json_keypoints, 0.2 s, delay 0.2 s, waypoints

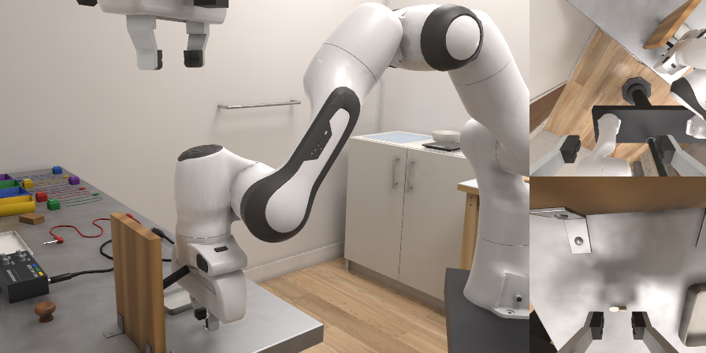R 566 45 24, 0 0 -100, 77 -63 0, 29. L 481 293 449, 0 0 -100, 0 -100 0, 80. Camera 243 760 452, 29 -93 -23, -96 -29 0
{"right": {"points": [566.0, 45.4, 144.3, 546.6, 60.7, 24.3, 584.7, 29.4, 24.3]}, "left": {"points": [480.9, 293.0, 569.4, 480.9, 243.0, 449.4, 480.9, 343.0, 449.4]}}

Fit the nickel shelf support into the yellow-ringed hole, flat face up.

{"right": {"points": [566.1, 45.4, 133.1, 547.1, 60.9, 13.0, 585.4, 29.9, 13.1]}, "left": {"points": [480.8, 292.7, 569.5, 480.8, 242.7, 449.5, 480.8, 342.7, 449.5]}}
